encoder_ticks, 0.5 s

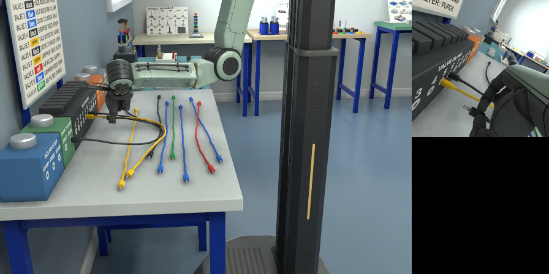R joints -27 9 89 -52 -108 107, 533 29 906, 18 -24 -96, 0 -97 24, 0, tips 23 42 129, 25 67 132, 8 53 76, -13 52 68. Torso joints 768. Base. Camera 275 1443 1357, -3 -94 -35, -100 4 -1
1739,2147,3057,1455,820,3269,0,23,42,129,25,67,132,8,53,76,-13,52,68,768,0,0,2048

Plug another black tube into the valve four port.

1745,2156,3033,1458,833,3281,0,25,55,123,27,54,124,8,54,75,-14,52,67,768,0,0,2048
